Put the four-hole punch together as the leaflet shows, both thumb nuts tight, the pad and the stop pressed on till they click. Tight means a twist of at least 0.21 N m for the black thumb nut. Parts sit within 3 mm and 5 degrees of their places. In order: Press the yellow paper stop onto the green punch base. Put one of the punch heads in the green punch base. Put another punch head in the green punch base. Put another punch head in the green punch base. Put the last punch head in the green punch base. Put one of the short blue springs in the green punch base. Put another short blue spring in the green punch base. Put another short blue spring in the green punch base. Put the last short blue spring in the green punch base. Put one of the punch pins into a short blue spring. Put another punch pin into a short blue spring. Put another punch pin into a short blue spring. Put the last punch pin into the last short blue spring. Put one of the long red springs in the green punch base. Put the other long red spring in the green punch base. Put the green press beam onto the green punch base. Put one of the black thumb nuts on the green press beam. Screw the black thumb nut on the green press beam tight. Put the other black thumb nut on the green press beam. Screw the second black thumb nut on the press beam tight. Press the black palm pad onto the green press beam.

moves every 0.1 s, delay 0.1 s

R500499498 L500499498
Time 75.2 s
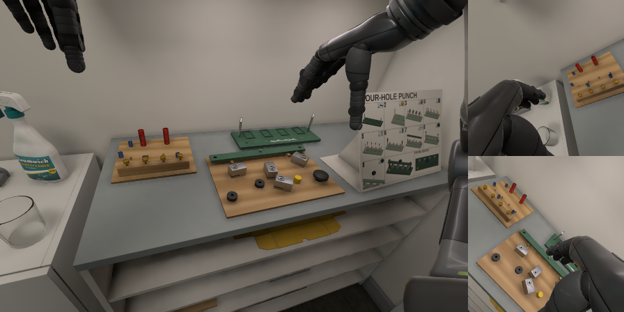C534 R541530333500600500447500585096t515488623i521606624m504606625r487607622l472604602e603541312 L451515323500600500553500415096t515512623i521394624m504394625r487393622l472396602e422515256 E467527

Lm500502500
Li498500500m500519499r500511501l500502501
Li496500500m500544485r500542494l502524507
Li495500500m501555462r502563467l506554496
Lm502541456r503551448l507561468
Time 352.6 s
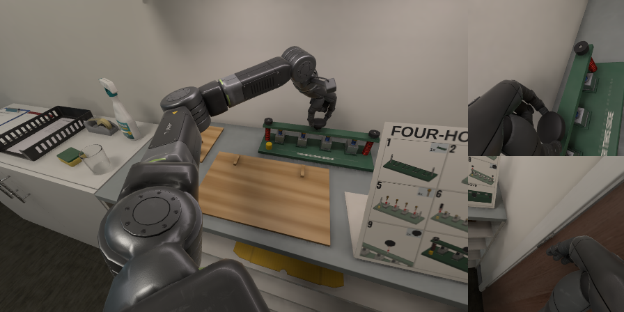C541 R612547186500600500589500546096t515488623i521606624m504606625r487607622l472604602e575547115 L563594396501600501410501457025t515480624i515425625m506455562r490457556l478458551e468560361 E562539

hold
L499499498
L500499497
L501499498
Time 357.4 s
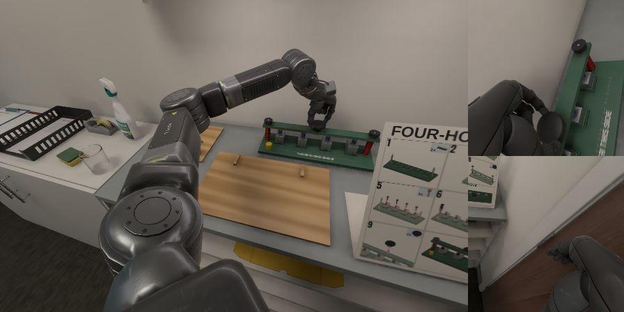C541 R612547186500600500589500546096t515488623i521606624m504606625r487607622l472604602e575547115 L563596395501600501410501457025t515480624i515424626m506455562r490457556l478458551e467560361 E562539

Lt500501500i500499500
Lt500502500i500499500
L500500500t500503500i500498500
Lt500508500i500493500m500501504r500502504l501502502
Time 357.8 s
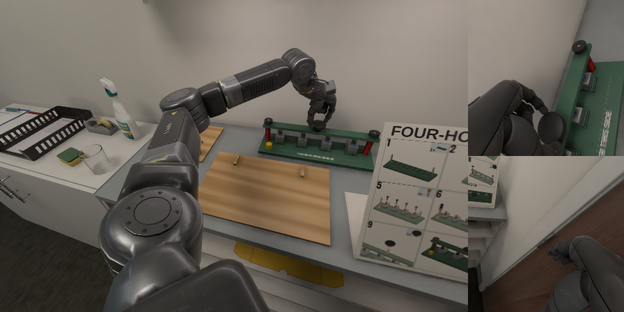C541 R612547186500600500589500546096t515488623i521606624m504606625r487607622l472604602e575547115 L563595395501600501410501457028t515482624i515422626m506455562r490457556l478458551e467560361 E562539

L500498499i500494500m500502507r500501503l500501503
L500493499i500497500m500501508r500502507l501502506
L500486499m500500507r500500504
L499475499t500501500m500500505r500500504l500500503
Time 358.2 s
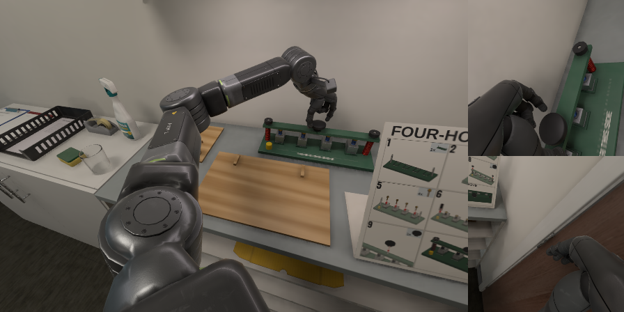C541 R612547186500600500589500546096t515488623i521606624m504606625r487607622l472604602e575547115 L563593395501600501410501457037t515489624i515416626m506457571r490459562l479461557e468560361 E562539

L498464496r500500502l500500502
L496457490r500500502l500500502
L494456482m500500501
L490463472r500501501
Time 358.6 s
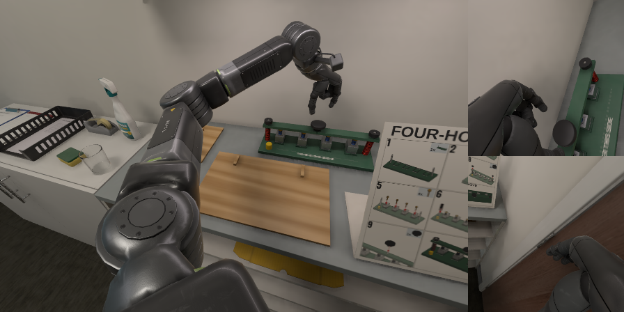C541 R612547186500600500589500546096t515488623i521606624m504606625r487607622l472604602e575547115 L561576391501600501410502457038t515490624i515416626m506457574r490459564l478461559e469556361 E562539

L487475465r500501501
L488487467
L491494474r500500501e489495499
L495498486r500500501
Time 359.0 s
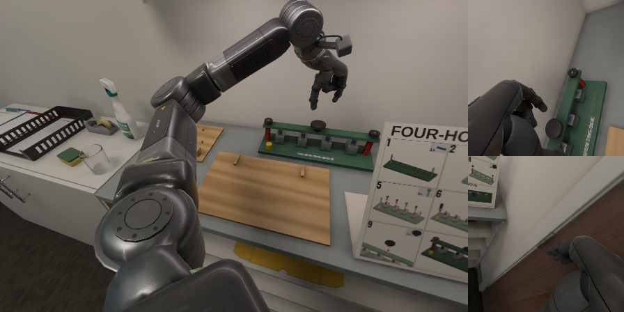C541 R612546186500600500589500546096t515488623i521606624m504606625r487607622l472604602e575547115 L556568377501600502410502457038t515490624i515416626m506457574r490460565l478461559e463553361 E562539

L499500496
hold
hold
hold
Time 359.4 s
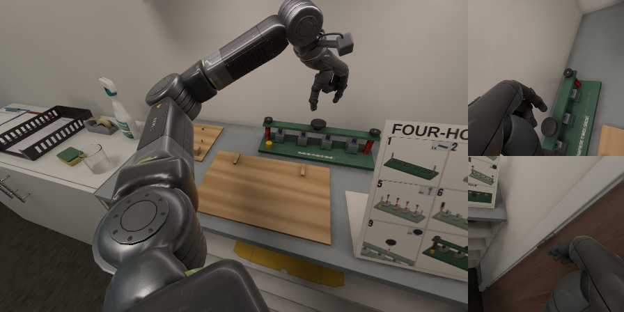C541 R611546186500600500589500546096t515488623i521606624m504606625r487607622l472604602e575547115 L556568376501600501410501457038t515490624i515416626m506457574r490460566l478461559e462553361 E562539

hold
hold
hold
hold
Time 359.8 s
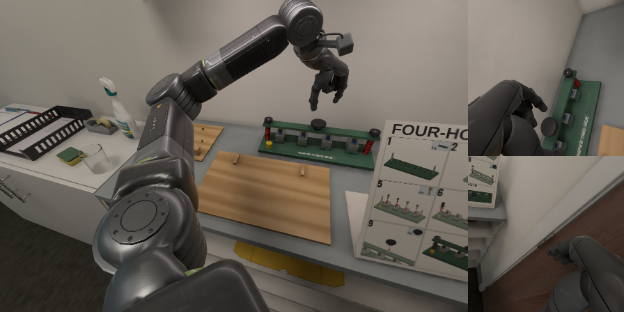C541 R611546186500600500589500546096t515488623i521606624m504606625r487607622l472604602e575547115 L556568376501600501410501457038t515490624i515416626m506457574r490460566l478461559e463553361 E562539

hold
hold
hold
hold
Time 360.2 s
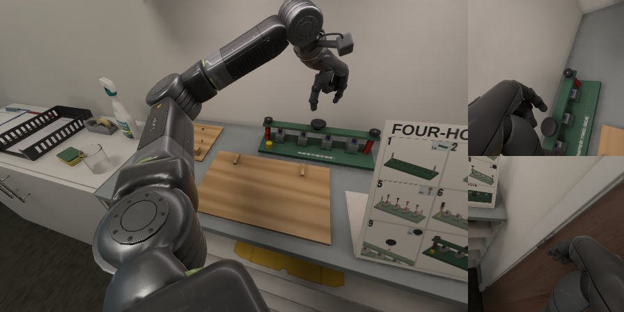C541 R611546186500600500589500546096t515488623i521606624m504606625r487607622l472604602e575547115 L556568376501600501410501457038t515490624i515416626m506457574r490460566l478461559e463553361 E562539

done
